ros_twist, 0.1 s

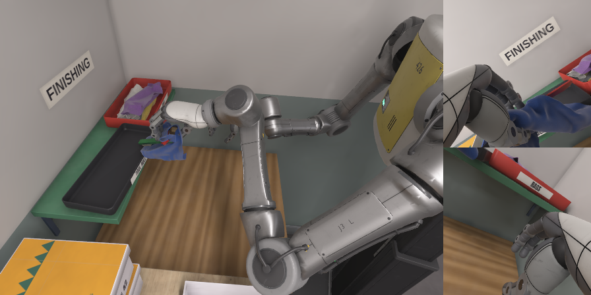R 606 -100 248, 32 6 -95, 95 -5 32, 49, tips 13 18 134, 25 83 135, 7 84 135, -11 84 131. L 662 184 453, 47 4 -88, -86 -19 -47, 25, tips 15 -28 135, 25 -70 136, 7 -69 135, -12 -66 132. Base. Camera 363 647 885, 22 -71 -66, -94 -33 4

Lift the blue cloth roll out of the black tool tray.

right_twist: {linear: {x: -0.025, y: -0.020, z: -0.049}, angular: {x: 0.10, y: 0.03, z: -0.07}}
right_gripper: {position: 0.049}
right_thumb: {thumb_x: 0.000, thumb_y: 0.000, thumb_z: 0.000}
right_index: {index_x: 0.000, index_y: 0.000, index_z: 0.000}
right_middle: {middle_x: 0.000, middle_y: 0.000, middle_z: 0.000}
right_ring: {ring_x: 0.000, ring_y: 0.000, ring_z: 0.000}
left_twist: {linear: {x: -0.081, y: -0.057, z: -0.073}, angular: {x: 0.00, y: 0.00, z: 0.00}}
left_gripper: {position: 0.000}
left_thumb: {thumb_x: 0.000, thumb_y: 0.000, thumb_z: 0.000}
left_index: {index_x: 0.000, index_y: 0.000, index_z: 0.000}
left_middle: {middle_x: 0.000, middle_y: 0.000, middle_z: 0.000}
left_ring: {ring_x: 0.000, ring_y: 0.000, ring_z: 0.000}
cmd_vel: {linear: {x: 0.000, y: 0.000}, angular: {z: 0.00}}
